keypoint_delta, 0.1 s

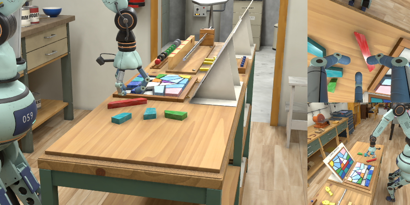R -85 454 1554, 1 100 3, 43 -3 90, 43, tips 0 -30 132, 25 14 132, -26 14 132. Base. Camera 519, 0 30 95, 100 0 0

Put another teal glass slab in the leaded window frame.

R492496446491499492504503496t500500500i500500500m500500500
